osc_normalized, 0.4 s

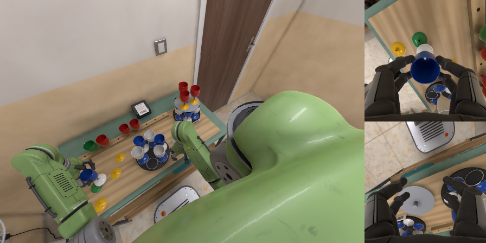R 284 -183 958, 0 0 -100, 38 93 0, 73, tips 18 -44 146, 18 45 146, -18 44 146, -18 -44 147. L 455 263 985, 0 0 -100, 91 -42 0, 41, tips 19 28 145, 18 -29 145, -18 -29 146, -18 29 145. Base. Camera 91 -41 1617, 47 -33 -82, -57 -82 0

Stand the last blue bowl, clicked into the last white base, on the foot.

[-0.002, -0.001, 0.000, 0.000, 0.000, 0.000, -0.15, 0.000, 0.000, 0.000, 0.000, 0.000, 0.000, 0.000, 0.000, 0.000, 0.000, 0.000, 0.000, -0.263, -0.451, 0.005, 0.003, 0.000, -0.049, 0.60, 0.000, 0.000, 0.000, 0.000, 0.000, 0.000, 0.000, 0.000, 0.000, 0.000, 0.000, 0.000, 0.000, 0.000, 0.000]
